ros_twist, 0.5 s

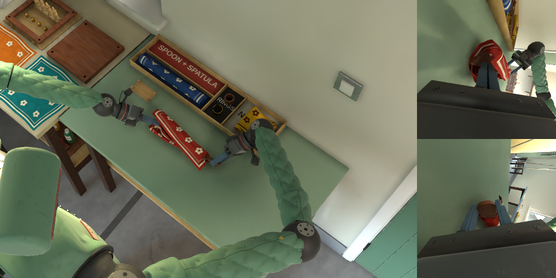R 690 -51 40, -73 38 -56, -60 1 80, 39. L 673 235 35, 49 -74 -46, 0 -53 85, 2. Base. Camera 16 -562 1809, 36 30 -88, 64 -77 0

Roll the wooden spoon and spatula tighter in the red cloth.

right_twist: {linear: {x: 0.000, y: 0.000, z: 0.000}, angular: {x: 0.00, y: 0.00, z: 0.00}}
right_gripper: {position: 0.030}
left_twist: {linear: {x: 0.019, y: -0.002, z: 0.006}, angular: {x: -0.11, y: 0.10, z: 0.00}}
left_gripper: {position: 0.000}
cmd_vel: {linear: {x: 0.000, y: 0.000}, angular: {z: 0.000}}
